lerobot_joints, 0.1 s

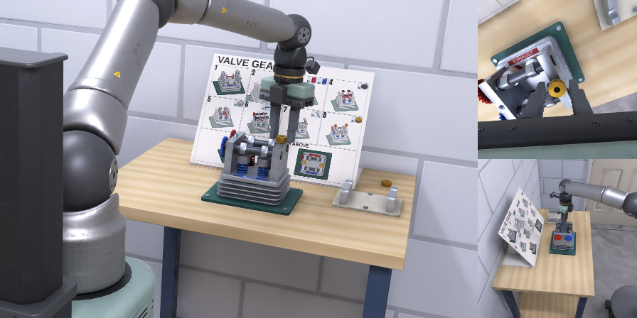R joints -13 52 -55 71 42 77 -20, 643 -172 153, 0 0 -100, -34 -94 0, 33. Torso joints 518. Camera -808 -461 545, 92 24 -29, 28 -96 8
{"j1.pos": -12.5, "j2.pos": 52.4, "j3.pos": -54.8, "j4.pos": 71.0, "j5.pos": 42.0, "j6.pos": 76.6, "j7.pos": -20.1, "grip.pos": 30, "t1.pos": 518.4}

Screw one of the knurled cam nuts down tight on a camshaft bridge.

{"j1.pos": -10.2, "j2.pos": 50.2, "j3.pos": -49.2, "j4.pos": 70.8, "j5.pos": 37.2, "j6.pos": 74.9, "j7.pos": -44.1, "grip.pos": 30, "t1.pos": 518.0}
